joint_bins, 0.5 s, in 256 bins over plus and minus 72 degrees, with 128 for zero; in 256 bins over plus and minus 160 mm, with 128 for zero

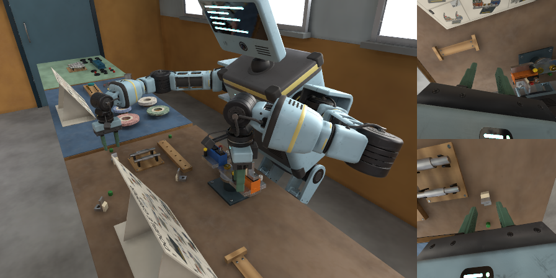R joints 115 40 -92 61 -89 88 -73, 631 -360 89, 0 0 -100, 100 7 0, 43. L joints 132 64 -88 114 104 -103 24, 433 320 229, 1 1 -100, -47 -88 -1, 43. Torso joints 425. Base. Camera 820 838 701, -44 -77 -47, -86 51 -3

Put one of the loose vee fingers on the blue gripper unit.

126 127 128 127 128 126 126 99 128 128 128 128 128 128 128 99 128 128 128 128
